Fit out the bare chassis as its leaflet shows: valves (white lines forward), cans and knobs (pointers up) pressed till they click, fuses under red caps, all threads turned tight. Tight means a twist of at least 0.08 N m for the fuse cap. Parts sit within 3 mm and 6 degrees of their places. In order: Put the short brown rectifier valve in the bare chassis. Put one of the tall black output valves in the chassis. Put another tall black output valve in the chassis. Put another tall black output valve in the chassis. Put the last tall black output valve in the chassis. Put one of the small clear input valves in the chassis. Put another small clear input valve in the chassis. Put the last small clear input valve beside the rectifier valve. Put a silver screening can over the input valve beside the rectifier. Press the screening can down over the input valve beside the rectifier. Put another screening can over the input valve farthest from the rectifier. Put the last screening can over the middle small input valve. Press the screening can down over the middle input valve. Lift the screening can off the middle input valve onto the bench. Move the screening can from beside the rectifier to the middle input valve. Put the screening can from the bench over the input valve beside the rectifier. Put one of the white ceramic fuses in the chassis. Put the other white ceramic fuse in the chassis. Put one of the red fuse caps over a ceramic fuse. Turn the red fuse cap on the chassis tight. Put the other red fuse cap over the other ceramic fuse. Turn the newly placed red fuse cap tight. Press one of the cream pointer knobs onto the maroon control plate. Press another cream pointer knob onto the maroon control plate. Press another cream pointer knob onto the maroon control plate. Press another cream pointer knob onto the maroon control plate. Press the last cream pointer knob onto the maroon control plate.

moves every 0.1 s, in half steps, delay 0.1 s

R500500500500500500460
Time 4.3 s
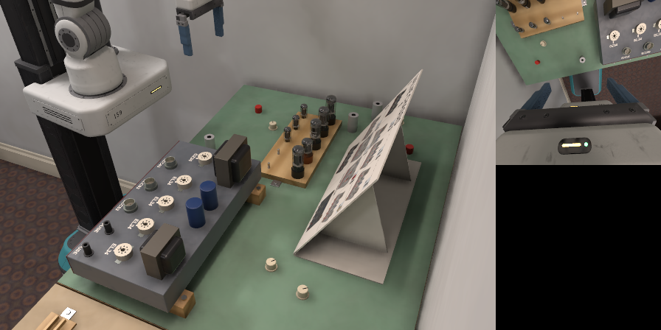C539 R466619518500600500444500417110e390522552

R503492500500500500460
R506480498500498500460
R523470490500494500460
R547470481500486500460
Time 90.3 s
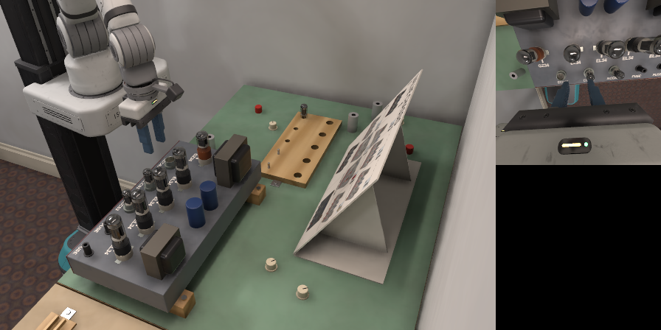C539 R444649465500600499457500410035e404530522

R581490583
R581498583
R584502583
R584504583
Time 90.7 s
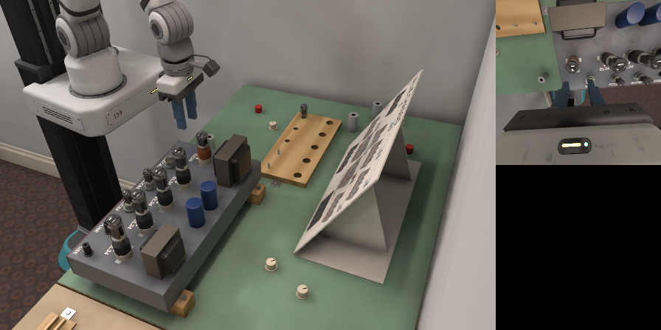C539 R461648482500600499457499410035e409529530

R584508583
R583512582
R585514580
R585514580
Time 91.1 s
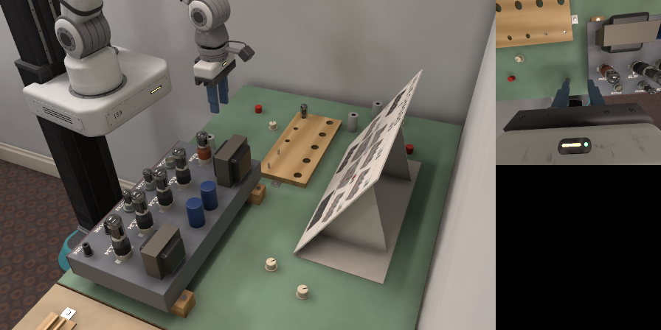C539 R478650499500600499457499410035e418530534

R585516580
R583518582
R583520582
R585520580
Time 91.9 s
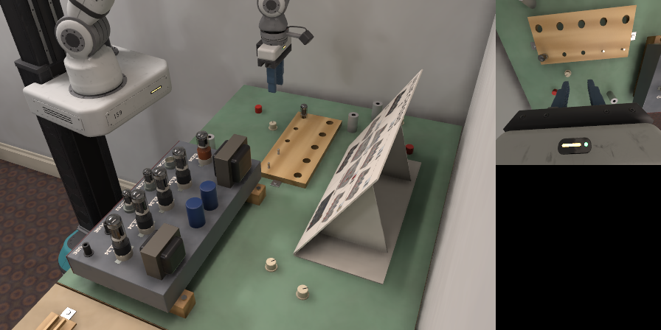C539 R513658533500600500457500410035e442542545

R579544574
R571552568
R553562550
R534564531
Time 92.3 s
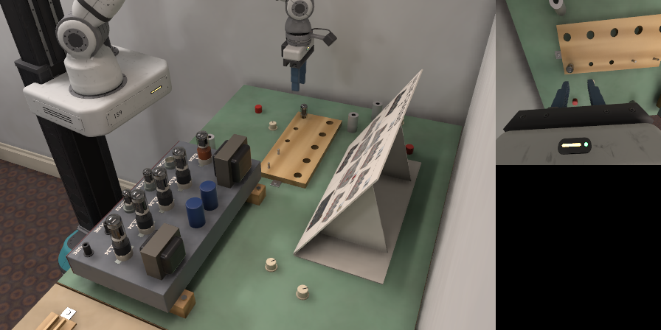C539 R528668547500600500457499410035e455553550

R516550513
R505530503
R500512500
hold
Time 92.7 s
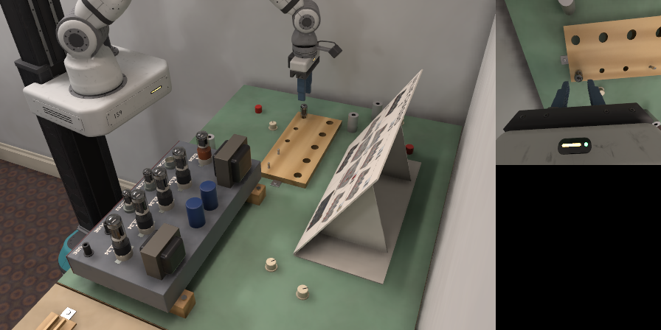C539 R530676548500600500457500410035e459558551

R500500500
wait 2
R499514498
R499532498
R500550500
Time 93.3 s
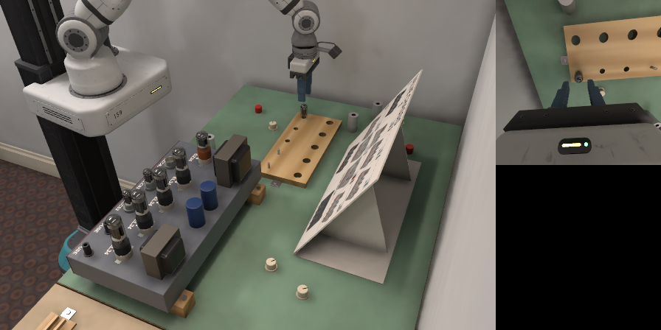C539 R530678548500600500457500410035e461559551

R500558500
R500548500
R500530500
R500512500
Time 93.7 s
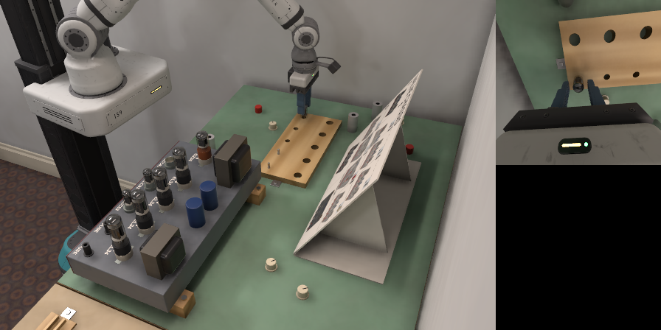C539 R530688548500600500457500410035e465565551

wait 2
R500498500500500500465
hold
R500500500
hold
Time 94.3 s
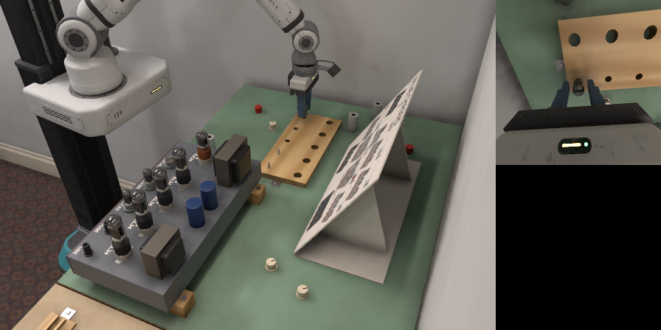C539 R530689548500600500457500410030e465565551

hold
hold
hold
hold
R500484500
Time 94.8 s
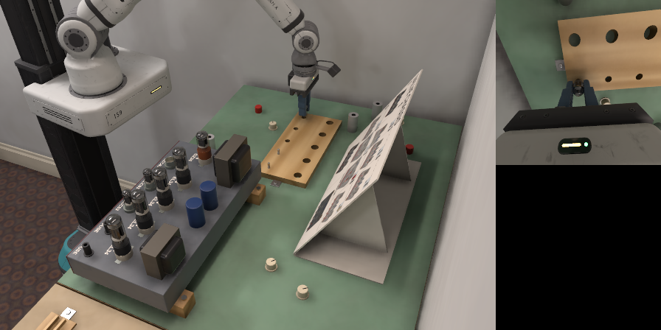C539 R530689548500600500457500410019e465565551

R496466498
R480442486
R463428472
R441428456
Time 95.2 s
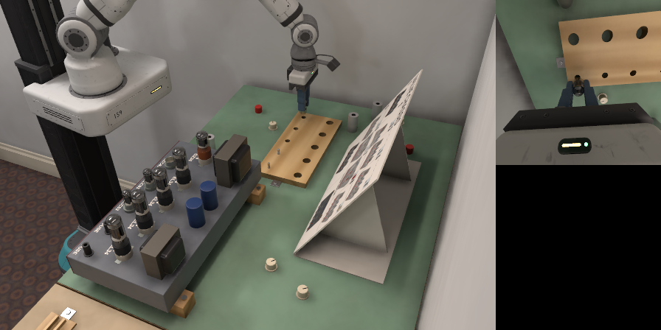C539 R528681546500600500457500410019e459557549

R426436445
R417446437
R414452434
R413460432
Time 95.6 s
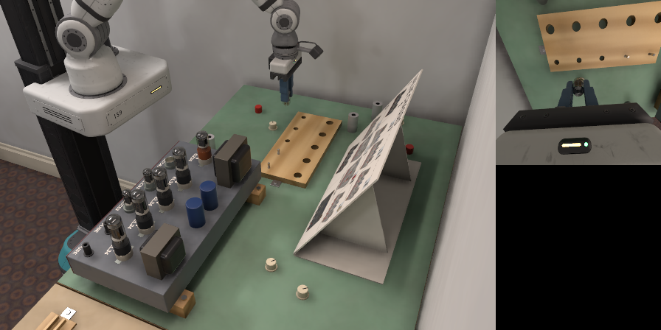C539 R512668535501600500457501410019e444544544

R413462429
R412464428
R414466427
R414470427
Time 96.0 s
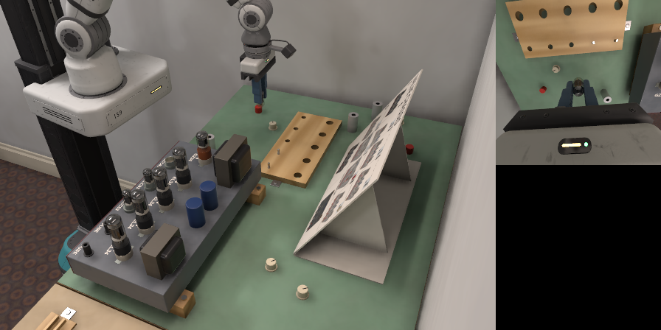C539 R494660520501600500457501410019e430535538

R414470427
R414472424
R412474422
R414476421
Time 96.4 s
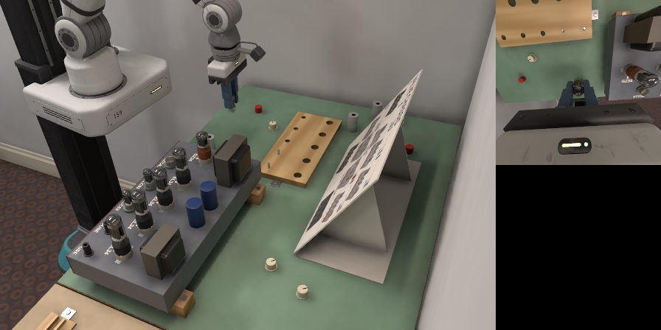C539 R476654505501600500457501410019e416530535

R414478421
R415484420
R414490418
R418502420
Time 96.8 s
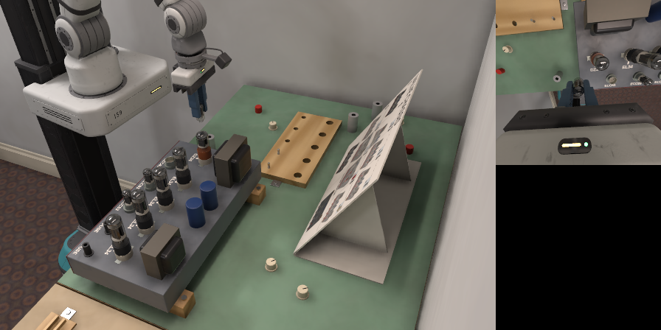C539 R458650488501600501457501410019e407527531

R426516426
R448536445
R470550465
R487546485
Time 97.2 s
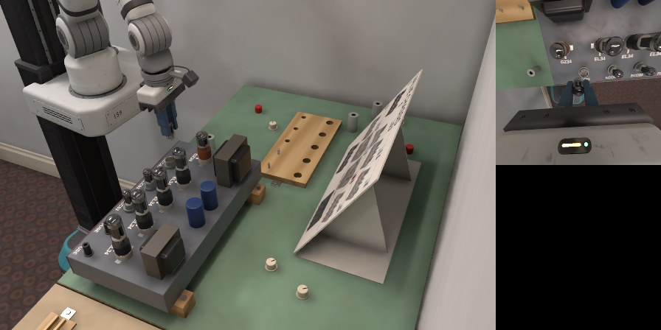C539 R444655475501600500457501410019e406529524

R496530495
R499514498
R500504500
hold
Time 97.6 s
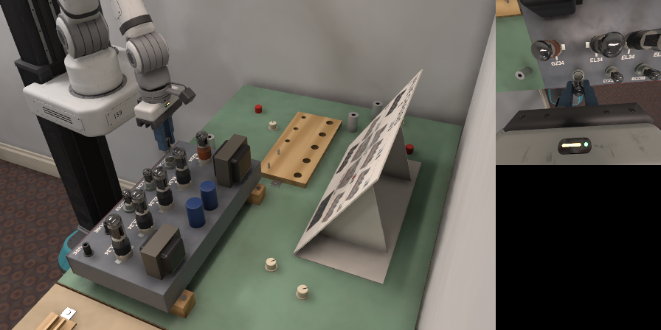C539 R444661474500600500457500410019e408531521

hold
hold
hold
R500514500
R498528501
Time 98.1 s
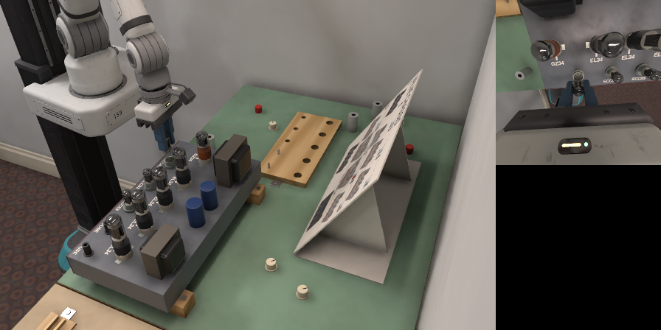C539 R444661474500600500457500410019e408531520

R498530501
R500522500
R500518500
R500518500
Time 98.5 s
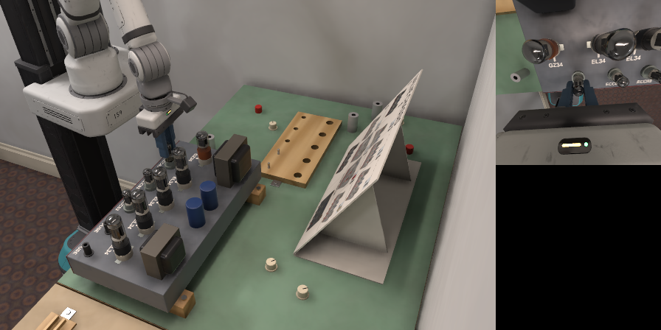C539 R444667474501600500457500410019e410533517

R498516501
R498514501500500500500
R498516501
R498520501
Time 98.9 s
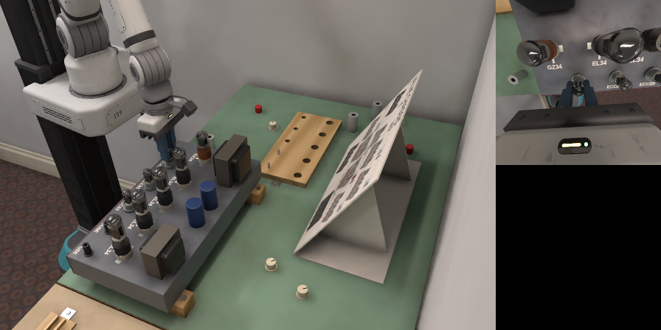C539 R444668474501600499457500410019e411534516

R498522501
R498522501
R498522501
hold
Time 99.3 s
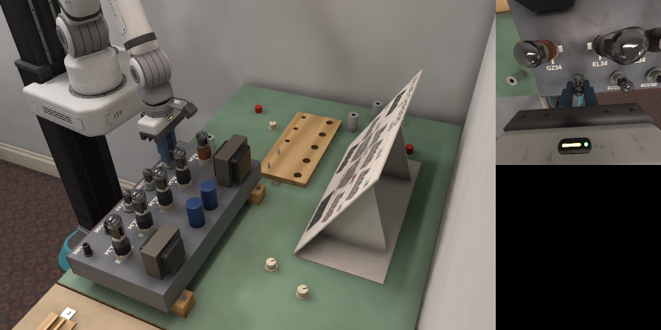C539 R444669474501600500457500410019e412534515

hold
R498512501
R498504501
R498500501
R498496501
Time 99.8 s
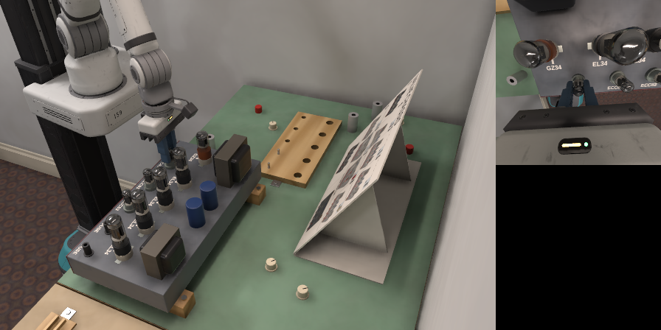C539 R444669474501600500457500410019e412534516

hold
hold
R498496501500500500512
hold
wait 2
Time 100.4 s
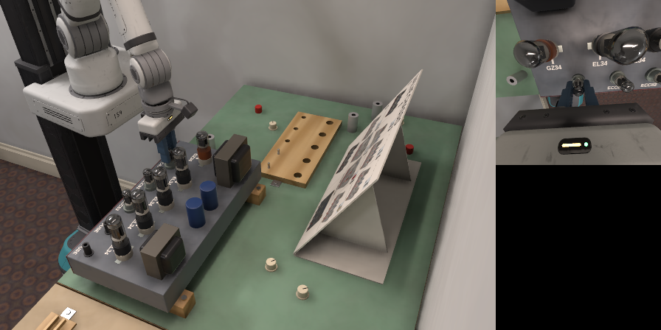C539 R444669474501600500457500410029e411534516

hold
hold
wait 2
R500484500
R500466500
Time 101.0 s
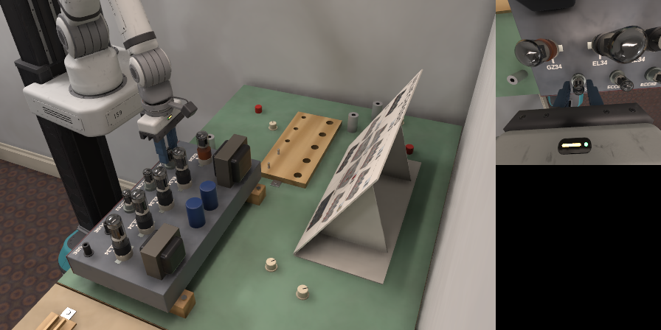C539 R444669474501600500457500410031e411534517

R500448503
R502442509500500500513
R513444531
R525454557
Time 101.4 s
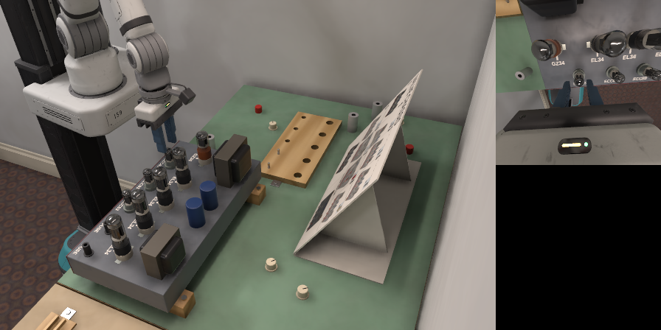C539 R444658475501600500457500410037e406529525

R537478584
R545506599
R549532600
R546548597503500500500
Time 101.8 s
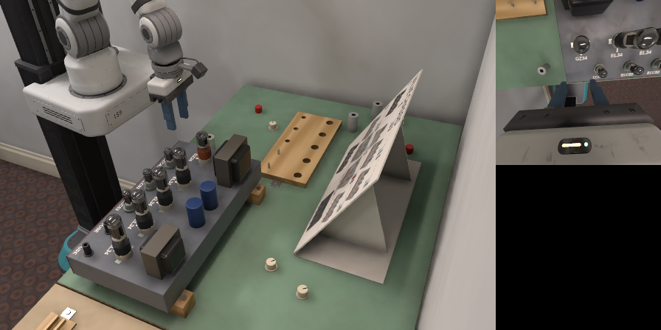C539 R452655493501600499457499410044e407527534

R541564591
R538574581
R528580563
R519576541
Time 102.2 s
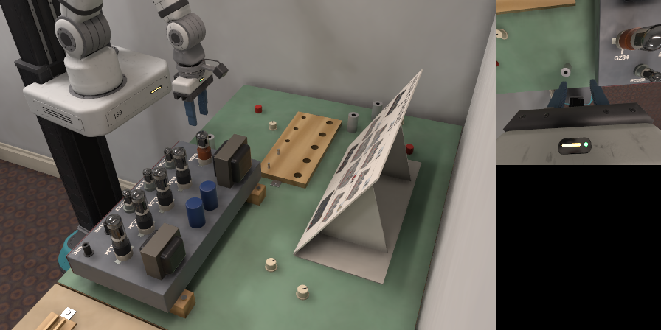C539 R460668511500600500457500410044e421531534

R508558519
R502536506
hold
R500504500
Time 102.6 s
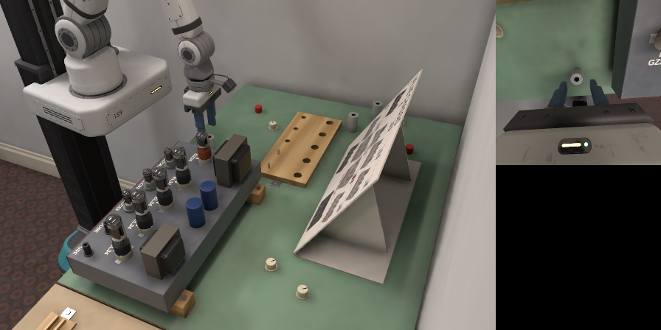C539 R462679515500600500457500410044e428536531

hold
hold
hold
R503512503
R504528505
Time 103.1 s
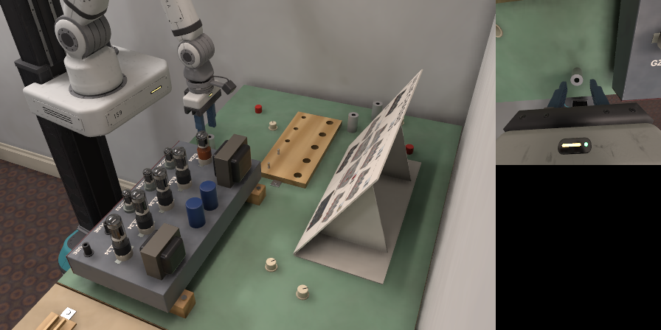C539 R462679515501600500457500410044e429536531

R503546503
R501552502
R500542500
R500526500
